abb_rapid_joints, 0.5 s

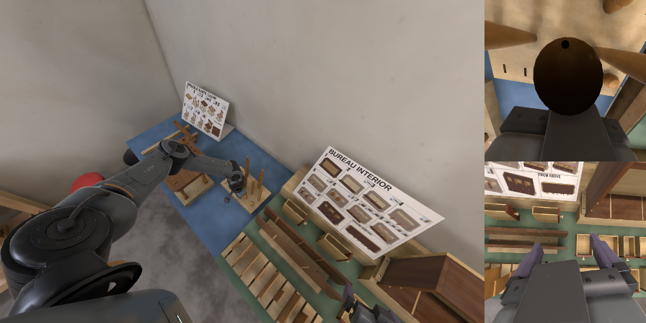R joints -18 1 2 140 -13 -86 -2, 409 -248 386, 60 -3 -80, 19 -97 18, 94. L joints 52 40 -100 65 -41 -14 112, 455 335 56, 9 0 -100, 1 -100 0, 6. Torso joints 577. Base. Head 46 57. Camera 208 50 997, 38 39 -84, 72 -69 0
T_ROB_R: MoveAbsJ [-18.0,1.0,2.5,140.4,-13.4,-85.5,-2.1], vmax, fine, tool0;
T_ROB_R: g_MoveTo 94.0;
T_ROB_L: MoveAbsJ [51.5,39.8,-100.2,64.7,-41.1,-13.9,112.2], vmax, fine, tool0;
T_ROB_L: g_MoveTo 5.7;
Set_torso [576.7];
Set_base [0.0,0.0,0.0];
Set_head [46.1,57.0];

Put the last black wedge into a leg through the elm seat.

T_ROB_R: MoveAbsJ [-18.1,1.1,2.5,140.4,-13.5,-85.5,-2.0], vmax, fine, tool0;
T_ROB_L: MoveAbsJ [59.8,58.4,-98.2,96.5,-49.6,-23.4,121.3], vmax, fine, tool0;
T_ROB_L: g_MoveTo 6.3;
Set_base [0.0,0.1,0.0];
Set_head [46.2,57.0];
